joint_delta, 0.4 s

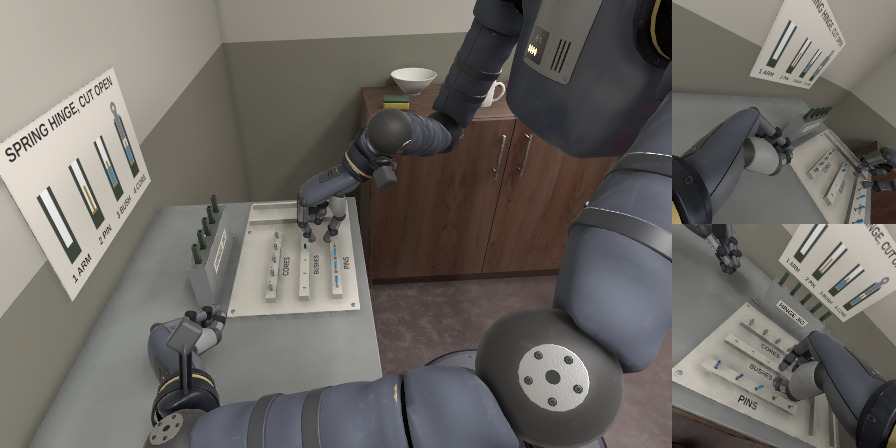R joints 13 16 -49 119 -13 -90 51, 439 -47 53, 9 0 -100, 100 -3 9, 4, tips 15 33 125, 16 60 125, 6 44 74, -10 40 66, -21 39 59. L joints 44 30 -51 45 135 -63 -26, 592 139 67, -37 -86 -34, -92 40 0, 0, tips 14 -39 123, 22 -48 125, 4 -49 125, -12 -51 122, -28 -53 110. Torso joints 790. Base. Camera 436 547 499, -4 -81 -58, -100 7 -3

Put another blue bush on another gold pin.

R518518535474541531482499t500501500i500501501m500500500r500500499l500500500 L500500500501500500500500t501497500i501498500m500500499r500500500l500500500 B500500500
